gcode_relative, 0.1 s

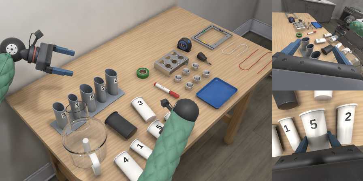R 901 -294 42, 1 29 -96, 100 -4 0, 63. L 801 110 254, 68 -64 -37, -69 -73 0, 110. Camera 316 -646 982, 53 46 -71, 66 -75 0

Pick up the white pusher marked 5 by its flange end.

T1 G91 G1 X-0.6 Y-0.5 Z10.5 A0.0 B0.0 C0.0 S52.7
T2 G91 G1 X-0.4 Y-0.1 Z11.1
